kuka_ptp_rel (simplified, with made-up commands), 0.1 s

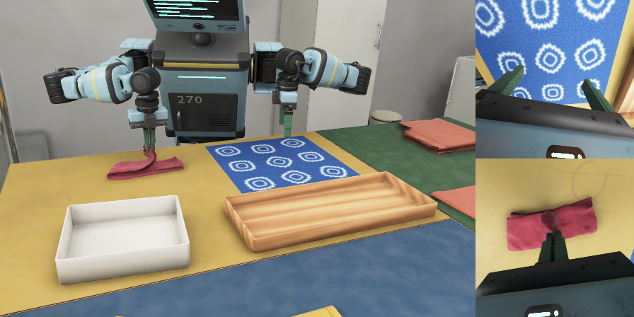R joints 119 37 -79 112 -90 99 -126, 471 -145 71, 0 0 -100, -35 94 0, 4. L joints 121 61 -70 124 99 -105 -25, 420 276 127, 0 0 -100, 100 0 0, 110. Torso joints 312. Base. Camera 1650 89 546, -92 3 -40, 2 100 2

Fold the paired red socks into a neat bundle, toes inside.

R: PTP_REL {A1 -1.01, A2 -0.97, A3 -0.94, A4 -0.27, A5 -1.49, A6 -0.69, A7 -0.65}
R: GRIP(23.6)
